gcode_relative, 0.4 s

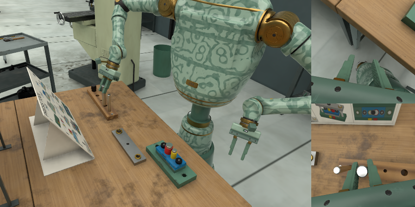R 310 -415 127, 49 -1 -87, -1 -100 1, 19. L 171 279 65, 46 9 -88, 17 -99 -1, 39. Base. Camera 935 440 699, -67 -53 -52, -66 75 8

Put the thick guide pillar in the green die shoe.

T1 G91 G1 X56.2 Y63.5 Z25.9 A0.0 B0.0 C0.0 S10.5
